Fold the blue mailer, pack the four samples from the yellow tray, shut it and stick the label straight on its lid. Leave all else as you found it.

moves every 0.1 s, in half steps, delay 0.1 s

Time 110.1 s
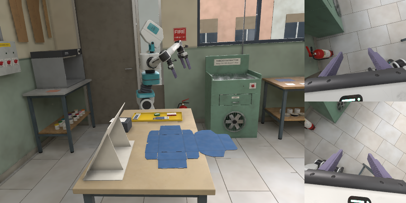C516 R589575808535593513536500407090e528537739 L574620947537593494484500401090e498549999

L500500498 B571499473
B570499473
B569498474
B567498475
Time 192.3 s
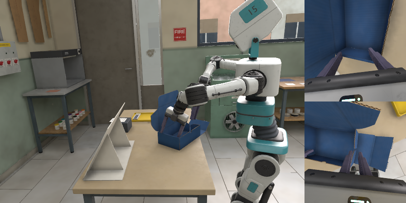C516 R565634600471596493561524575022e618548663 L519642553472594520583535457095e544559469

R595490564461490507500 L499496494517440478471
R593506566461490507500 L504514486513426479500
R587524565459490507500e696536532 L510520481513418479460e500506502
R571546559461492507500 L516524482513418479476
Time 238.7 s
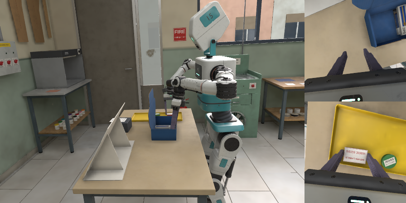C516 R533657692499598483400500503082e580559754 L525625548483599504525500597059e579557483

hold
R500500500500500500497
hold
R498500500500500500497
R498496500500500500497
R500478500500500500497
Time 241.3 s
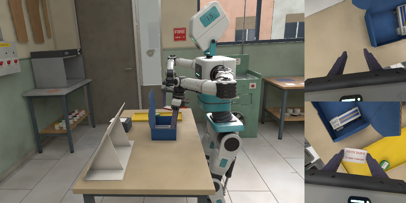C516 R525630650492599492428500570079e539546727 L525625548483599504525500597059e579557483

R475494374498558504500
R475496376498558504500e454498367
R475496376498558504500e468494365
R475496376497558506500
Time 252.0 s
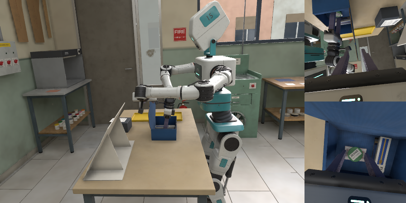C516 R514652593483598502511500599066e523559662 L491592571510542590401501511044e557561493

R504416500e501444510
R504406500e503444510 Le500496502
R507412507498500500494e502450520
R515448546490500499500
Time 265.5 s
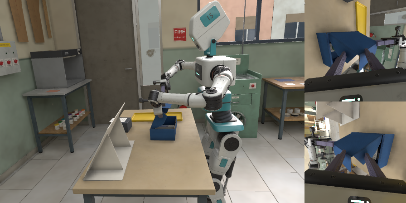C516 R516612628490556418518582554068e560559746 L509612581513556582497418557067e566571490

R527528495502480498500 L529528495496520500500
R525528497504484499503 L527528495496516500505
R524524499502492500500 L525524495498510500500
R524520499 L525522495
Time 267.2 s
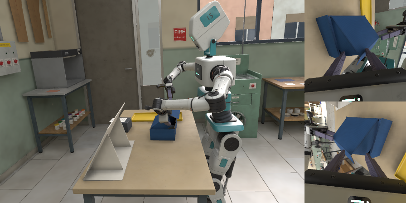C516 R529618632502558419507581558073e566562749 L521623577525557578505419558072e569573489

R500450502523456543500
R496464479523446545500e436464466
R495482461521442541500
R493500445521440539500
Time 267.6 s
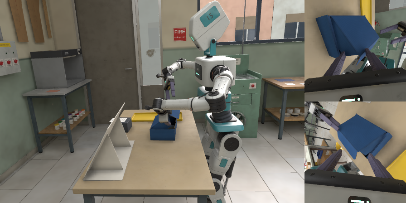C516 R529608633506571430465567565095e561555746 L521623577525557578505419558072e569573489

R490508434520440537500
R488512432520440535500
R488514432520438535500
R488516432520438537500
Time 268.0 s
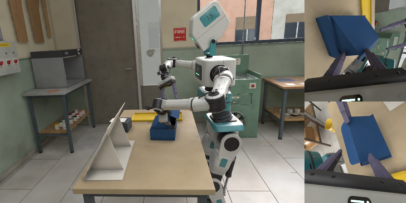C516 R527609620513584447423542547095e539550728 L521623577525557578505419558072e569573489

R488520434518444534500
R494532449511464522500e465488421
R500542468505484511500 L499498496
R502540482 L496490481
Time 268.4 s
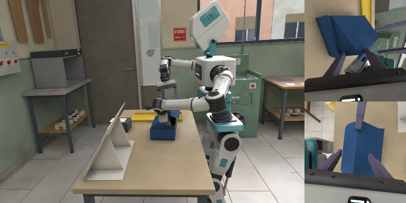C516 R525614606511593464403518516095e526546705 L521623577525557578505419558072e569573489

R504532486 L494480463500500500460
R503522492499500506500 L492486449498500502460
R502514498501500512497 L490502446491498505460
R502508500503500512500 L486530466468492518460
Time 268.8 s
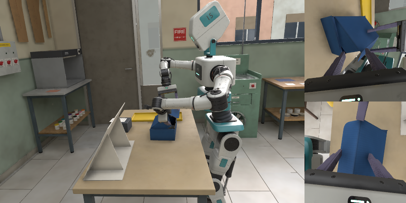C516 R525621604508593465402514514095e525548702 L520620570524558578505419559071e572571487

R502508500503500510495 L479554489442486531460
R500506500501500510500 L475562505431484538469
R500506500501500510500 L474558513435484536500
R500506500501500510500 L483548522458488527500
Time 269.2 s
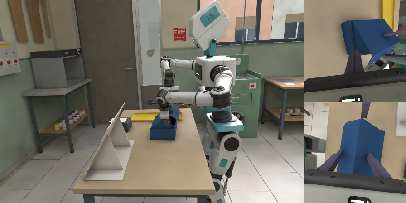C516 R526622603499594466401504514090e525546700 L516630566505585553513447584000e573568486

R498506500501500510496 L493542525482494514500
R498506500501500510500 L500534518
R500506500503500510496 L501524510
R498508502503500512500 L500514502
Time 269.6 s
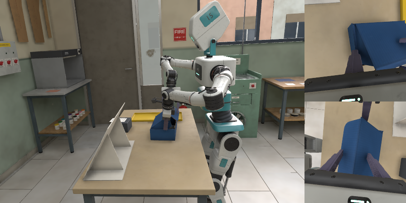C516 R525623603492594466401496514086e525544699 L514639571491593535513466593000e567571489

R496510501502500514493
R494514501504500521500e497488477
R496516501505500527493e496484465
R494516501505500529500
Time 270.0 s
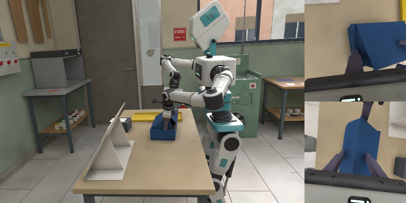C516 R525625604482593468402486514076e524542696 L514639571491593535514466593000e567571489

R492514501505500529490
R490512501505500527492
R492510501504500521500
R492506501503500512500
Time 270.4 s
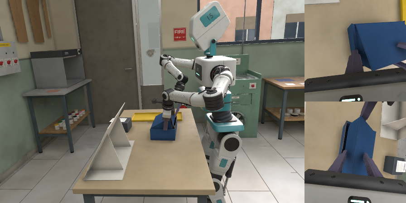C516 R524628604461587471408463513059e523542688 L514639571491593535514466593000e567571489

hold
hold
hold
hold
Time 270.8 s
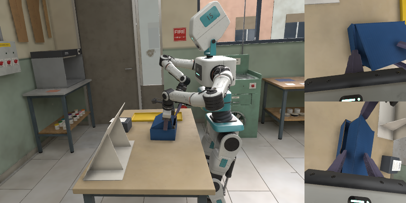C516 R523629604456585472410458513061e523542685 L514639571491593535514466593000e567571489

hold
R500508500500500500497
R504514499500500498500
R506516499499500488500
R508516499497500477513 L502510500e498496500
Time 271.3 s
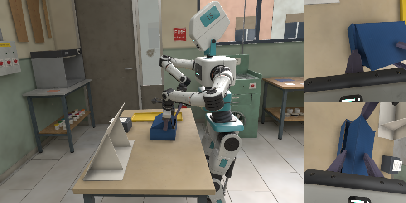C516 R524630604457586472410458513062e522543685 L514639571491593535514466593000e567571489

R514516498495500473500 L501498492
R523518497495500473520 L498480480
R525518497497500475500 L495454457
R518518498498500480500e501510512 L491436442
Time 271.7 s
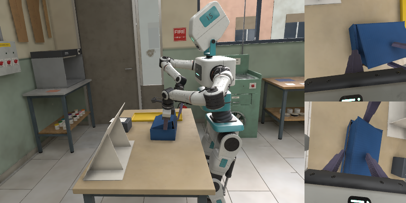C516 R527633603472591469404475514080e523545690 L514636569491593535513466593000e568569488

R516520498498500480500e501510510 L491440440
R510522497496500481500e501514512 L494454449
R508524499498500486500 L495474471
R506524499497500490500 L497492492
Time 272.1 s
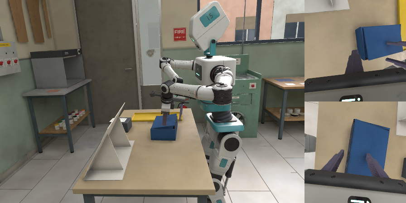C516 R529636603484593468402488514080e523547693 L512624557491593535513466593000e575564485

R506524499
R504520500500500496500
R504512500
hold
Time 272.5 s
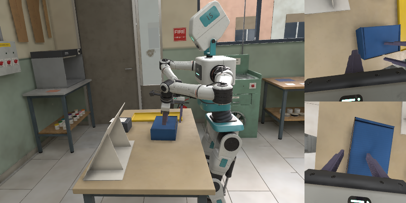C516 R530640603486594467401490514080e523551694 L512624557491593535513466593000e576563485

hold
hold
R504490500 L491496505510494501525
R504468500 L481490510522488503500
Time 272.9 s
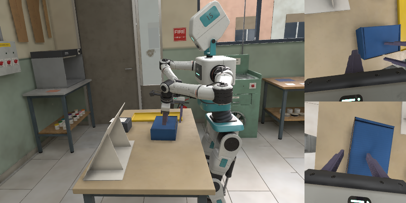C516 R530640603486594468402490514080e522551693 L512624557491593536513465593000e576563485

R500436498 L472484511534484504500
R494422499500506496460 L468482514542480505500
R469446506498534486460e510468517 L464480514544478505500
R442480513497564473460 L462478513544478505500
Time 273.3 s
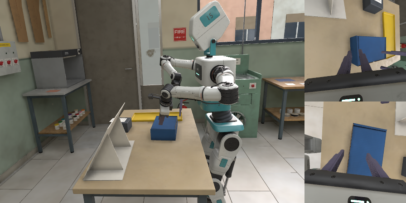C516 R529627603487594468402493519080e524544695 L506621560482580557502442582025e581563483

R428498515498580468500 L460478513544478505500
R426500515500584468460 L460476513544478505500
R428500513500584470460 L462476512544478505500
R428498513501582472460 L463476510544478505500
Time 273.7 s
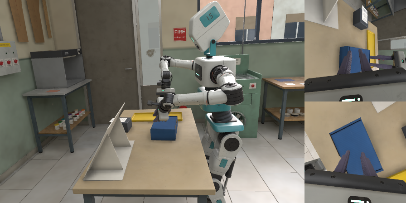C516 R514625606493596473431515571040e524545698 L497616563469557576493419558025e586563482

R428498515503582474500 L463476510544478503500
R430498516503582476500 L463476510542480503500
R440500513502570480500e496494481 L467480506536482504500
R455500509504554484500e496494479 L475484505528486503500
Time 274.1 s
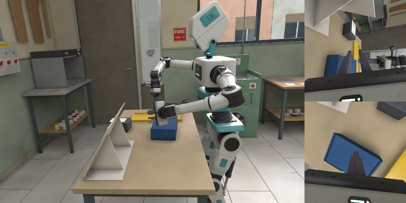C516 R498625610497597478489522597000e523547696 L489611564455531584489405529025e587566482

R475500505503530492500 L488490503516492502500
R492500501
hold
hold
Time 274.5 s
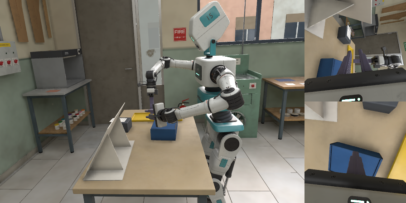C516 R494625610499598479508521598000e523546693 L487609565450522584489402519025e586569483

R500500500500500500500 L500500500
B499500497
B497500491
B494500484
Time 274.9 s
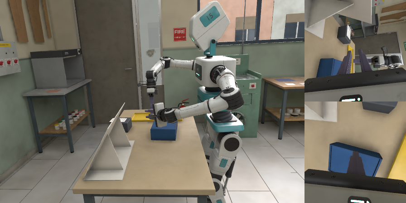C516 R494625611499598480509521598000e523546693 L487609565451522584489402519025e586568483

B492500478
R502500502 B490500472
B487501466
L500500502 B485501461
